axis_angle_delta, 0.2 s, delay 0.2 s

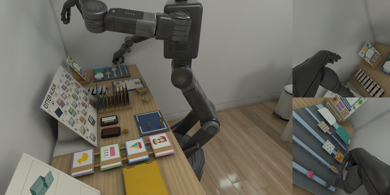R 493 -433 840, 8 -19 -98, 93 37 0, 8, tips 18 31 106, 18 64 108, 6 43 74, -10 40 66, -22 39 59. L 562 -6 1268, 1 -5 -100, -100 6 -1, 96, tips 15 12 123, 21 -106 124, 4 -106 125, -13 -107 122, -28 -104 102. Base. Camera 30 986 1419, 14 -83 -54, -99 -13 -5

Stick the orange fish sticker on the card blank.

right position: -0.3 0.5 -1.3; rotation: 0.37 0.35 -0.86 0.1; thumb: 0.0 0.0 0.0; index: 0.0 0.0 0.0; middle: 0.0 0.0 0.0; ring: 0.0 0.0 0.0; little: 0.0 0.0 0.0
left position: 0.0 0.0 0.0; rotation: -1.00 -0.02 0.02 0.1
base: 0.0 0.0 0.0
